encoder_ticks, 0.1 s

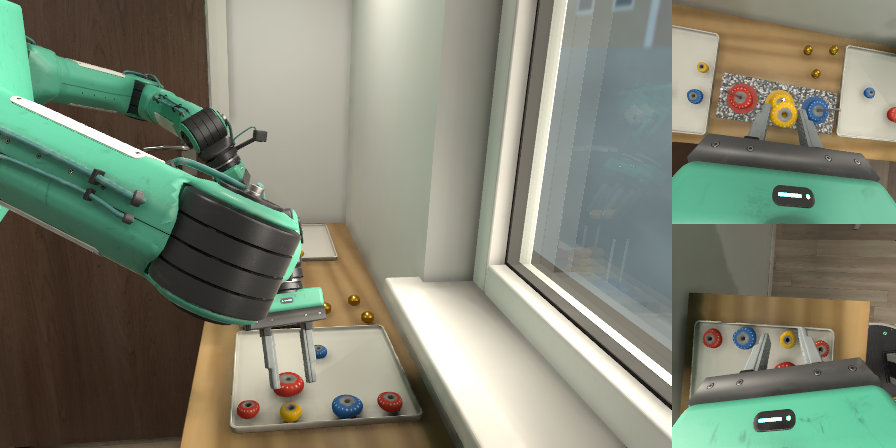R joints 69 41 -98 109 -122 104 162, 489 -264 72, 0 -50 -87, -100 -2 1, 41. L joints 72 51 -90 126 45 -72 -113, 537 170 178, 48 -13 -87, -24 -97 0, 38. Torso joints 695. Base. Camera 304 -922 516, 33 89 -30, 94 -34 2
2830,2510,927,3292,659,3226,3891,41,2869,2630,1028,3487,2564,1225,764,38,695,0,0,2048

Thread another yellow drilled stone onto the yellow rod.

2827,2509,926,3288,656,3223,3891,41,2869,2626,1029,3476,2565,1229,759,29,695,0,0,2048
